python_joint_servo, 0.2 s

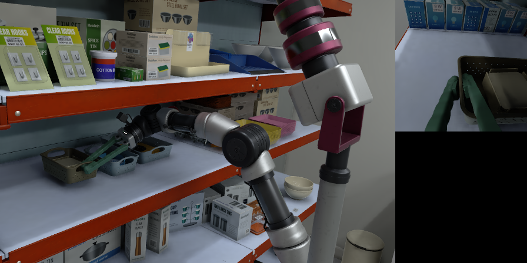R joints -14 25 -12 70 67 77 72, 619 282 1284, 14 87 -48, 96 0 29, 1. Torso joints 139. Camera -253 906 1691, 59 -77 -26, -78 -62 8
arm.servo_j([-0.240, 0.432, -0.216, 1.224, 1.171, 1.353, 1.249])
arm.gripper.move(0.001)
torso.move(0.139)

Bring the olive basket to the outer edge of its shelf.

arm.servo_j([-0.257, 0.374, -0.211, 1.315, 1.164, 1.322, 1.221])
arm.gripper.move(0.000)
